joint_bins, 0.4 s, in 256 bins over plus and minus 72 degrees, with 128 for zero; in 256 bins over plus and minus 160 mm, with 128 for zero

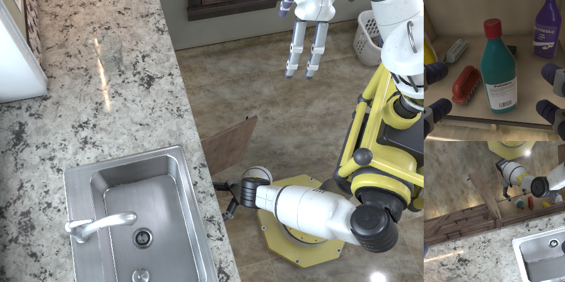R joints 136 10 -79 75 133 -115 -34, 468 0 1337, 0 0 -100, -41 91 0, 202, tips 29 -117 235, 29 116 235, -29 116 235, -29 -116 235. L joints 49 -6 -145 59 -143 101 67, 559 277 214, 58 74 -34, 75 -65 -13, 130, tips 29 78 235, 29 -78 235, -29 -78 235, -29 78 235. Torso joints 597. Camera 443 820 2199, 12 -42 -90, -91 -41 7

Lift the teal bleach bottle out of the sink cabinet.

128 128 128 128 128 128 128 255 128 128 128 128 128 128 128 128 128 128 128 128 120 131 126 116 115 121 137 165 128 128 128 128 128 128 128 128 128 128 128 128 128
